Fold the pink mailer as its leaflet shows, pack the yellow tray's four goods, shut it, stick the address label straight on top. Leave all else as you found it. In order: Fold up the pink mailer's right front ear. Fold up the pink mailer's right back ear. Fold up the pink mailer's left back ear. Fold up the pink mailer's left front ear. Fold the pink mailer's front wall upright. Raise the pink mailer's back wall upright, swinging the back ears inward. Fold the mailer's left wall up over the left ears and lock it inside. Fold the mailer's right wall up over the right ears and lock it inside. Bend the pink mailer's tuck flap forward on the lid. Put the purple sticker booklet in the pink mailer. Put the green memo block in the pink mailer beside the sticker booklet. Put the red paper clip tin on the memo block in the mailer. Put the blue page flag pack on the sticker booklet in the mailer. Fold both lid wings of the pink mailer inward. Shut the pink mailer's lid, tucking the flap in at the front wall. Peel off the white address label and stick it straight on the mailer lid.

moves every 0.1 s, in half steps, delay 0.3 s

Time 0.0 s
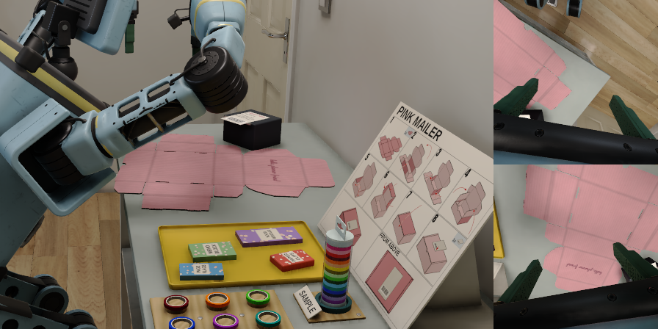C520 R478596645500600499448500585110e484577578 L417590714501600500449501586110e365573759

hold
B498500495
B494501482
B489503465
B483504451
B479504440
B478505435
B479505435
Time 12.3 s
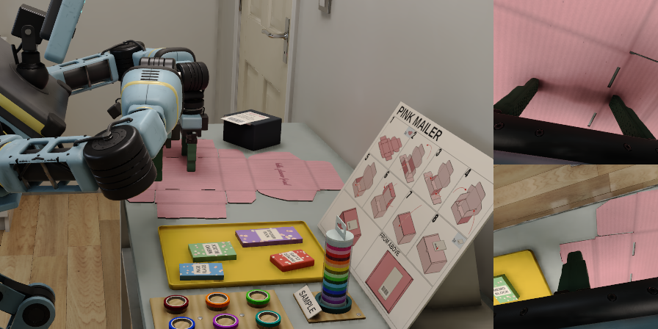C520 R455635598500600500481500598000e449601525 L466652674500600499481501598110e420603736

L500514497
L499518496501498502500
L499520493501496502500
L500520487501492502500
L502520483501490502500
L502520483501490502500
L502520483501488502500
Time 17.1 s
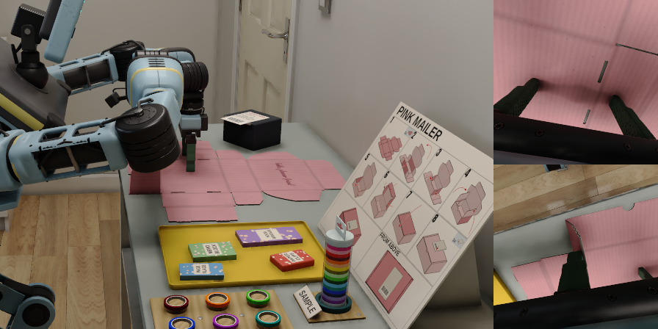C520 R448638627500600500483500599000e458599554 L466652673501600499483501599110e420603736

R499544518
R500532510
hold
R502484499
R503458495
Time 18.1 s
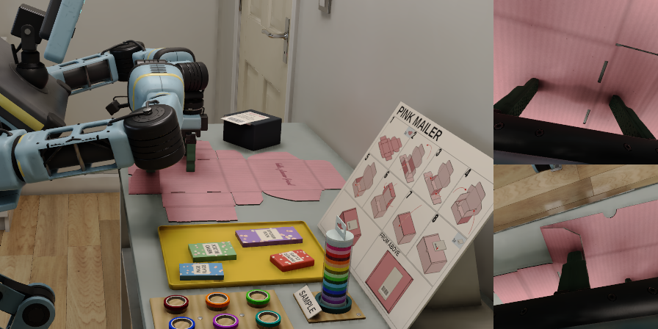C520 R447642633500600500483500599000e459600558 L466652673501600499483501599110e420603736

R580500460499500496500e494508459
R597512472499500493500e497514474
R601518477499500493500
R602518478499500493500
R602518478499500493500
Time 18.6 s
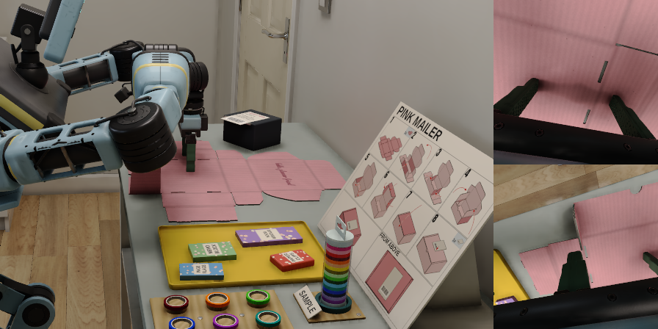C520 R457632619502600501483500599000e456597544 L466652673501600499483501599110e420603736

R604518480501500492500
R604520480502500493500
R601522479502500493500e505508509
R595530482501500492500
R565552489
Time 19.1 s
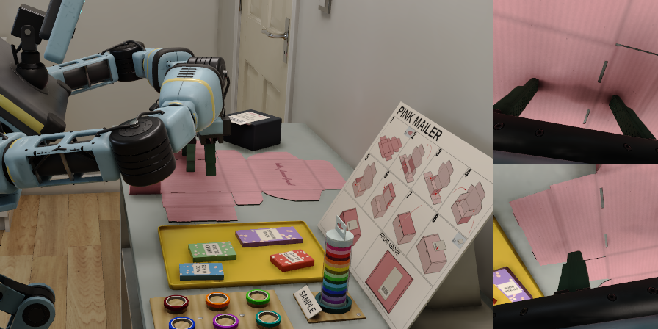C520 R488637612509600502483500599000e457603542 L466652673501600499483501599110e420603736

R532574495
R511564501
R504542502
R501522502
hold
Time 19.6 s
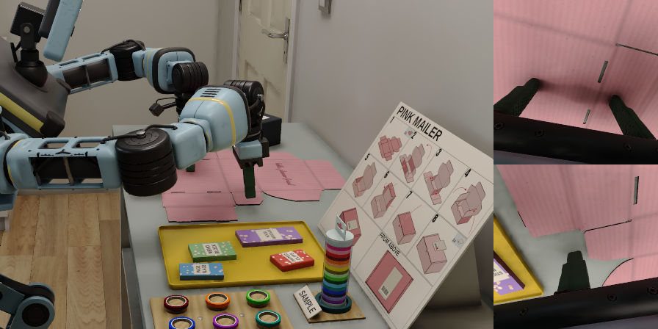C520 R504648608513599502483500599000e458608543 L466652673501600499483501599110e420602736

hold
R502506506
R503502513
R502502519500502500500
R499502518
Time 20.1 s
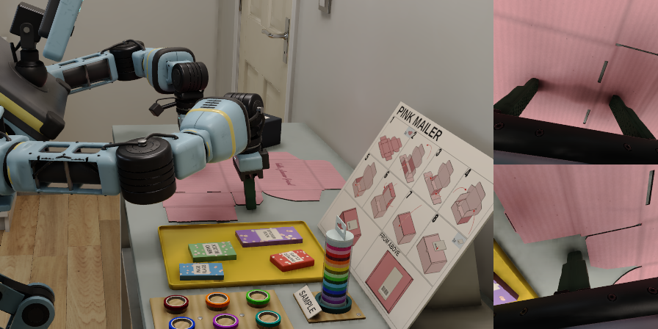C520 R505652608514599502484500599000e458611543 L466652673501600499483501599110e420602736

R499500511
hold
R501494504
R501488507
R501482507
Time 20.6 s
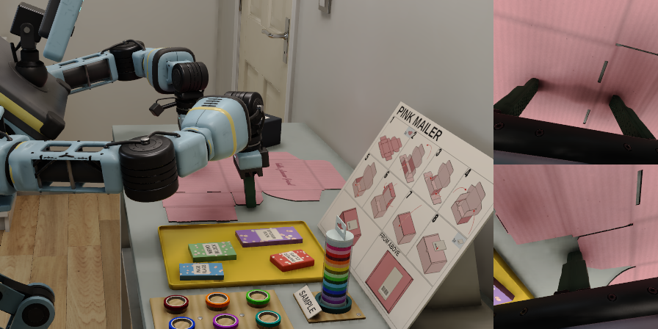C520 R505652611514599502485500599000e458610545 L466652673501600499483501599110e420602736

R500478510e501482507
R500472513
R498468517
R499464524
R498466530
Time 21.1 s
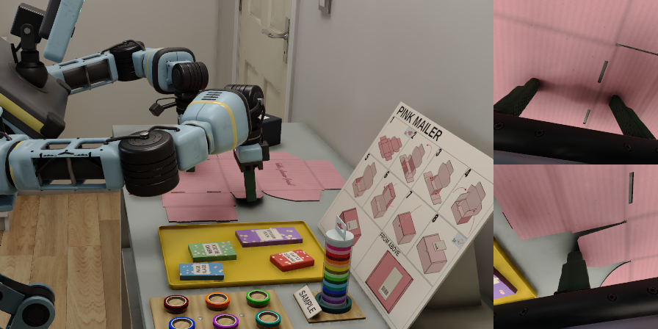C520 R505648611514599502485500599000e458608546 L466652673501600499483501599110e420603736

R496468537
R493472543 L498520501
R492478555
R492486562
R492492562e499486551
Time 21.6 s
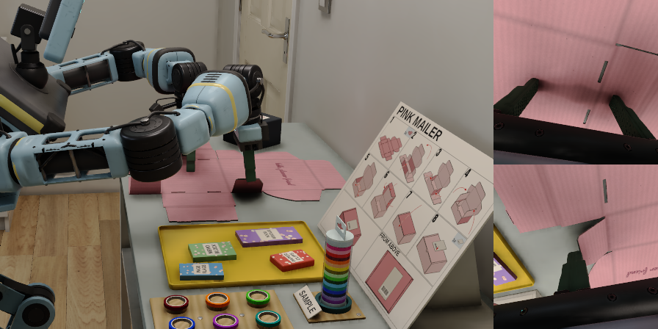C520 R504637618514599502484500599000e459602553 L466652673501600499483501599110e420603736

R491500563
R491514560
R493526556
R494536548
R497544538
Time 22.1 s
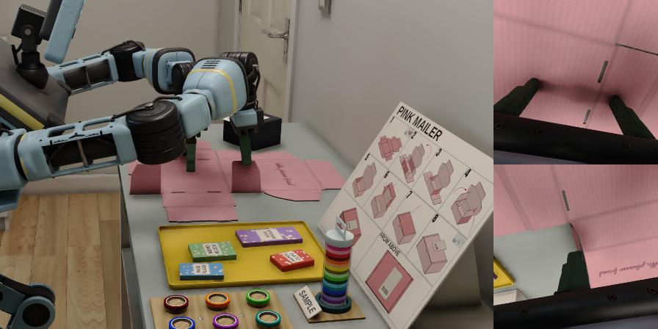C520 R501636633513599502484500599000e459600565 L466652673501600499483501599110e420603736

R498548527
R498546517
R499534508
R501516504
R501490502e497486500
